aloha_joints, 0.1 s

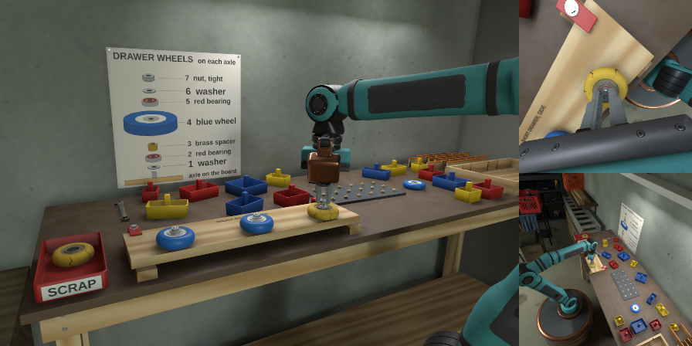R joints -11 -27 124 0 83 -119, 377 60 87, 0 0 -100, -76 -65 0, 12. Base. Camera -185 670 345, 78 -58 -24, -59 -80 1
[-0.190, -0.471, 2.161, -0.003, 1.447, -2.085, 0.11, 0.000, 0.000, 0.000]

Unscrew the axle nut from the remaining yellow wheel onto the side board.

[-0.205, -0.467, 2.147, -0.003, 1.457, -2.069, 0.00, 0.000, 0.000, 0.000]
